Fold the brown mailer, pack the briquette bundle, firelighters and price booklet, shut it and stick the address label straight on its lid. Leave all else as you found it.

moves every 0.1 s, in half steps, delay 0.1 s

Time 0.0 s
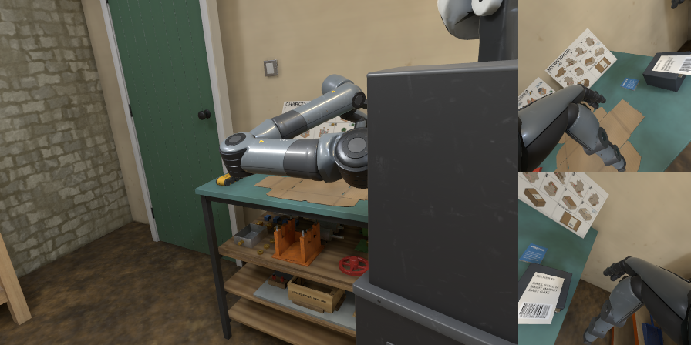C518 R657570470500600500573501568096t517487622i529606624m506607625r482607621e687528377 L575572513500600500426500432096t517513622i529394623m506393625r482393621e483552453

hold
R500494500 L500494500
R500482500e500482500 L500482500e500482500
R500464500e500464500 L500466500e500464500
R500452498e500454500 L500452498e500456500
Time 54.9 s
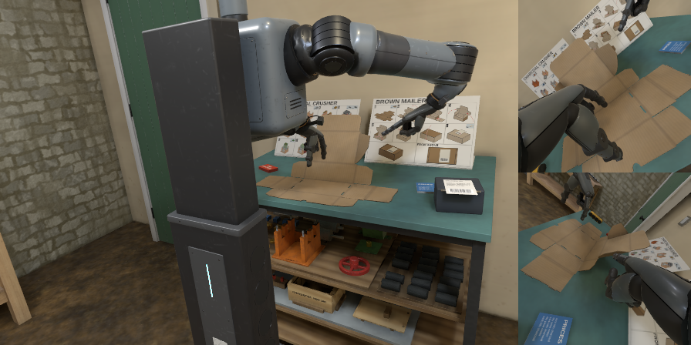C518 R627580544499600501422498563000t530582586i534645594m506544575r487540566e609511456 L540584539499600499444499417054t517501624i528406625m506456575r487460567e442556546

L500500500
hold
hold
hold
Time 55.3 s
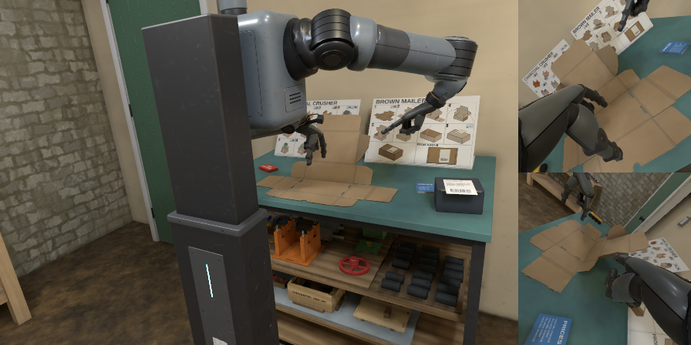C518 R627579544498600501422498563000t530582586i534645594m506544575r487540566e609509456 L540583539499600499444498417054t517501624i528406625m506456575r487460567e442554546

R500498500t500500501i500500499
Rt498493512i499495506
Rt494468532i498483517
Rt491437538i497471523
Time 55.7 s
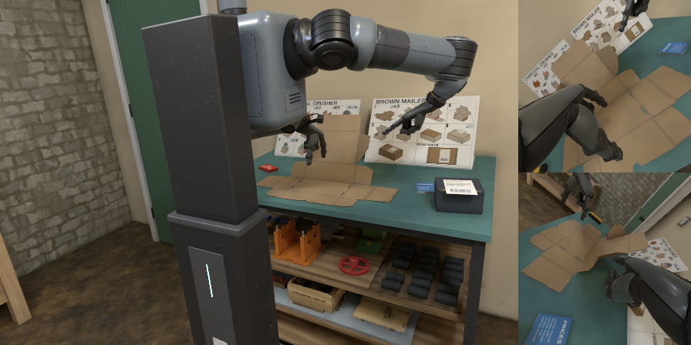C518 R627579544499600501422498563000t529579593i533640600m506544575r487540566e609509456 L540583539499600499444499417054t517501624i528406625m506456575r487460567e442554546

Rt490420525i497470520
Rt493435507i498478512
Rt496462496
Rt499483496
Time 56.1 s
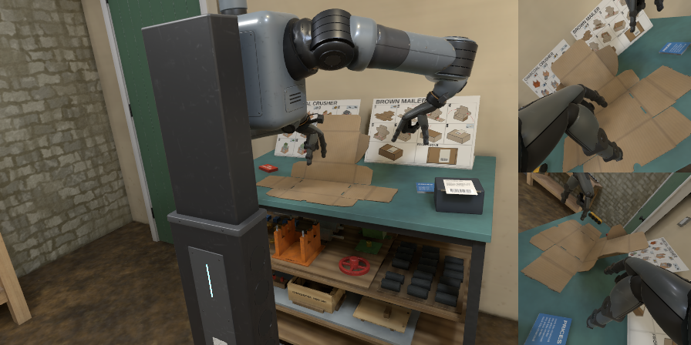C518 R627579544499600501422498563062t518498625i529607623m506544575r487540566e609509456 L540583539499600499444499417054t517501624i528406625m506456575r487460567e442554546

Ri500499500
Rt500497499
hold
R476498497500510500500t499505501i499491501 L486506499505502495500t500497500i500504499
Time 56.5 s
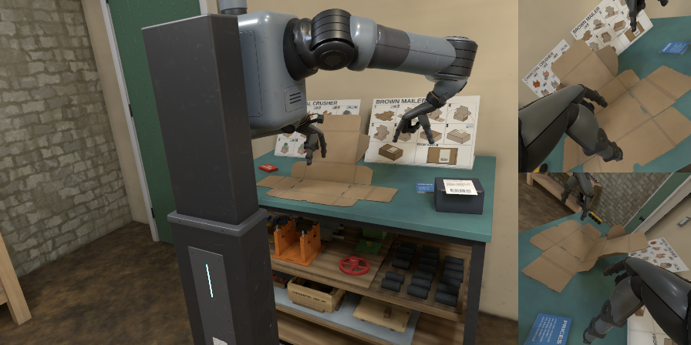C518 R627579544499600501422498563071t517487622i529605624m506544575r487540566e609509456 L540583539499600499444499417054t517501624i528406625m506456575r487460567e442554546

R435498490500526500500t500510502i499485502 L464520498517506485500t500493496i499510491
R399496485498538498500t500515501i499485501 L445532498527508479500t500490491i499511488
R381494481498542498500t500514501i499488500 L434536494530508476500t500490487i499511486
R378496488500542500500t500511500i499489500 L431538496532508474500t500491487i500504493
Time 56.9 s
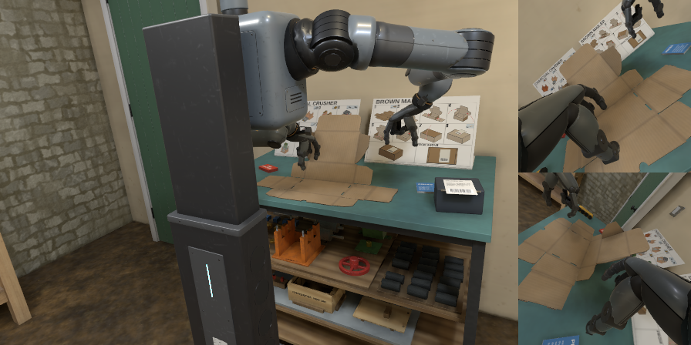C518 R613579542500600500437500578051t517500624i527589625m506544575r487540566e610506445 L533588539510599513441516421038t517492619i527418615m506456575r487460567e431552546

R382500507500540502500i500496500 L433540498532510474500t500496494i500503496
R387502531502536502500t500506500i500496500 L439544499530510476500t500499499i500500499e429466495
R396506555502530502500 L447544499527508479500t500498501i500504498m500500499r500500499e451472498
R404510574502526502500 L457544499522508482500t500500499i500499500m500500499r500500499
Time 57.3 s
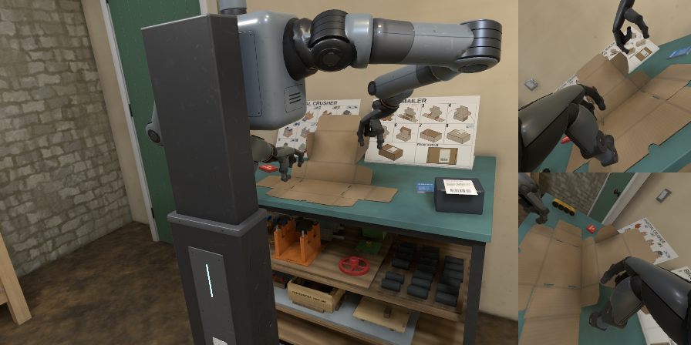C518 R588579545500600500461500592038t517509624i527582625m506544575r487540566e610504438 L519596539529590533442544432031t517486610i527422610m506456575r487460567e413546544

R415518582500526500500t500502500 L477542501t500497498i500502499
R428530581500524500500t500501500i500497500 L495542505503502497500t500500498i500499500m500500501r500500501
R448548579502518500500t500498500i500499500 L503542505500500498500m500500501r500500501
R476556573502512500500t500499500 L505542505
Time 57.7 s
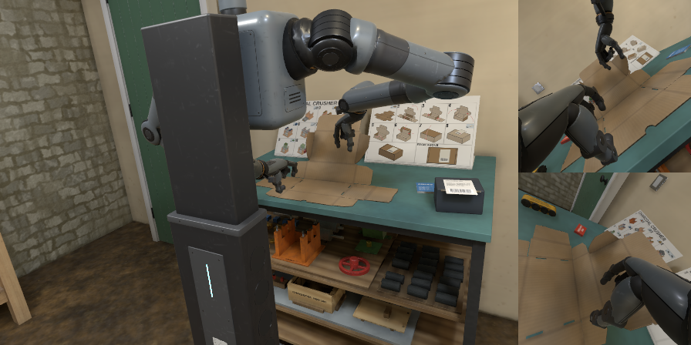C518 R570583562500600500477500597034t517511624i527579625m506544575r487540566e606518453 L515605540536585539443553437028t517484608i527424609m506456575r487460567e409545542

R505544562t500501500i500501500 L505542505i500499500
R522526548i500501500 L503536503
R519512525500502498500 L502520502
L500506500
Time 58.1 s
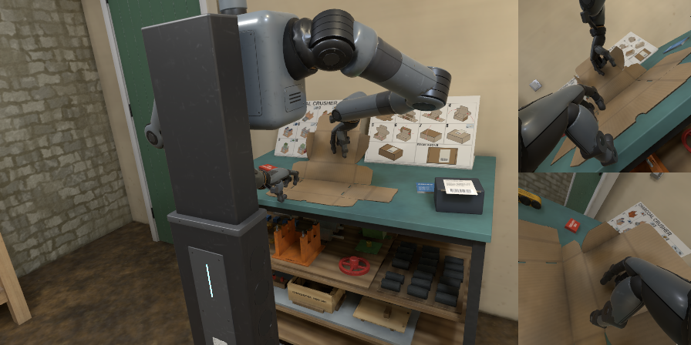C518 R570592574500600500481500598034t517511624i527580625m506544575r487540566e600526465 L516614540536585539443553437029t517485608i527423609m506456575r487460567e412548541

hold
hold
hold
hold
R500498500
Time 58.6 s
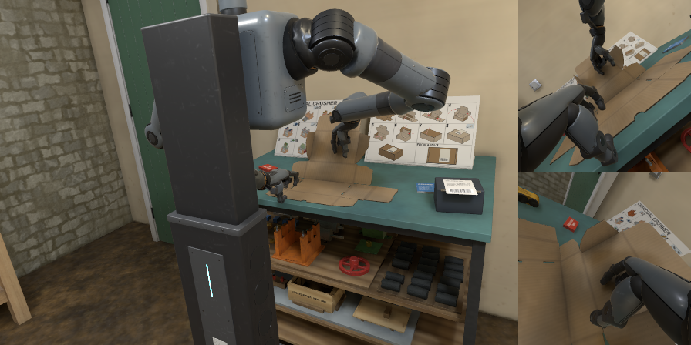C518 R571592574500600500481500598034t517511624i527580625m506544575r487540566e600526465 L516614540536585539443553437029t517485608i527423609m506456575r487460567e412548541

R498496498
hold
hold
hold
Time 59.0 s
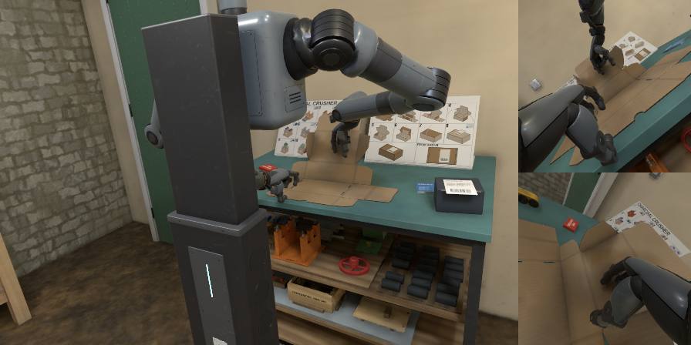C518 R571591574500600500482500598034t517511624i527580625m506544575r487540566e600526465 L516614540536585539443553437029t517485608i527423609m506456575r487460567e412548541

R504508509
R511516517
R514520521
R514520521
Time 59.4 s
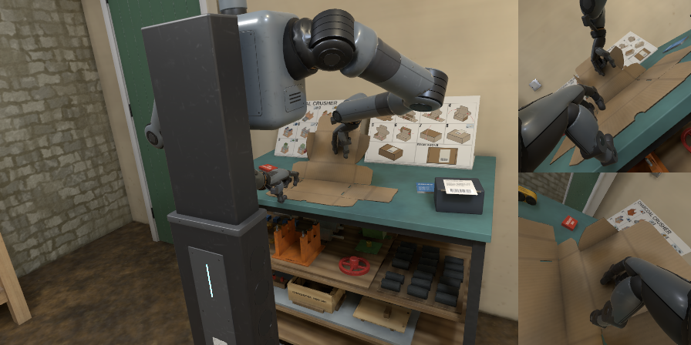C518 R572594576500600500481500598034t517511624i527580625m506544575r487540566e599527467 L516614540536585539443553437029t517485608i527423609m506456575r487460567e412548541

R514518519500500502500
R512518519
R514520519
R512518519
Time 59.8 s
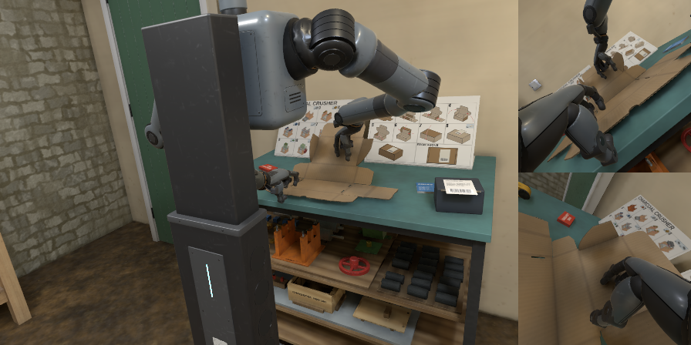C518 R575598581499600500481500598034t517511624i527580625m506544575r487540566e597527471 L516614540536585539443553437029t517485608i527423609m506456575r487460567e412548541

R508510512
hold
hold
R500500498
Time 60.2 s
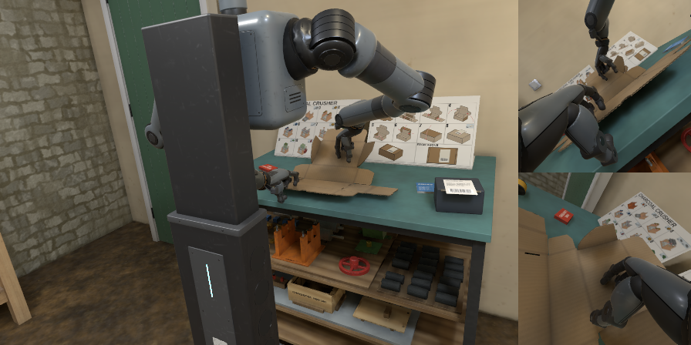C518 R576600583499600500481500598034t517511624i527580625m506544575r487540566e596528474 L516614540536585539443553437029t517485608i527423609m506456575r487460567e412548541

hold
hold
L509504514497500503500e510496512
L518506528492500509500
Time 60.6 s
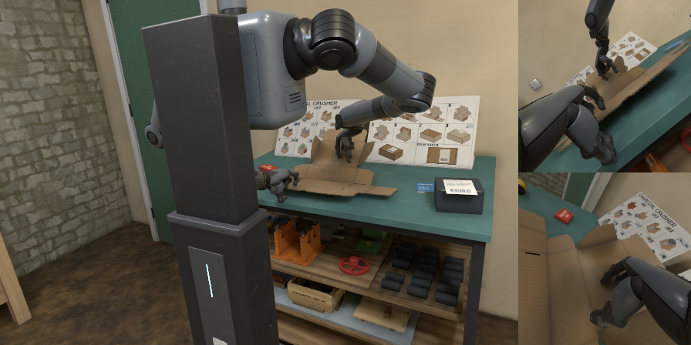C518 R576600583499600500481500598034t517511624i527580625m506544575r487540566e596528474 L516614541536585539443553437029t517485608i527423609m506456575r487460567e412548541

L522508533490500510500
L520506531490500508500
L512504519495500505500
R497496497
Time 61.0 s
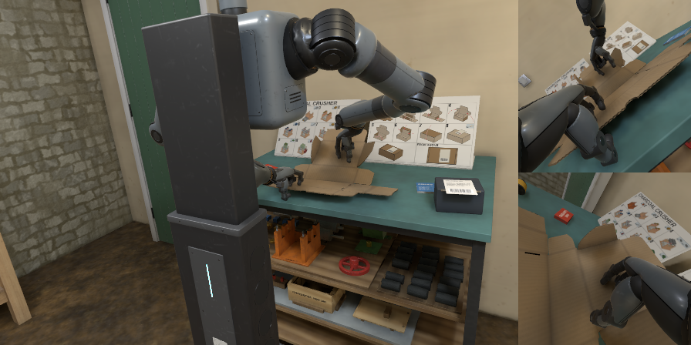C518 R576600583499600500481500598034t517511624i527580625m506544575r487540566e596528474 L520616547530589533440545433030t517485608i527422609m506456575r487460567e415547544

R488482481e514492484 L500500502500500500500
R477468464500498500500e523486468 Lt500499499
R469470453500492500500
R466484448498484500500
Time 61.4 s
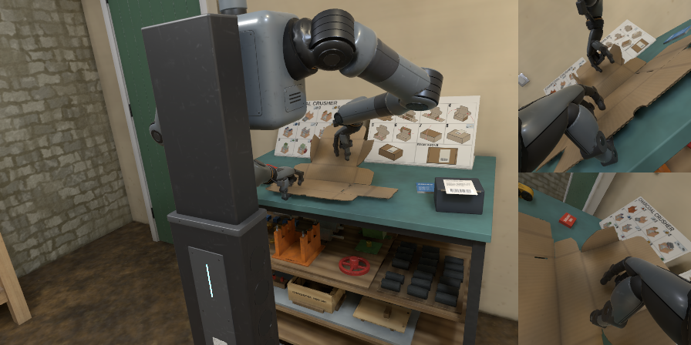C518 R573595578500600500480500598034t517511624i527580625m506544575r487540566e598526470 L520616547530590532440544433029t517485608i527422609m506456575r487460567e415547544

R462516439498466500500
R460546436498448500500 L500500500
R467562446498448500500 Lt500501500
R476564460498454500500
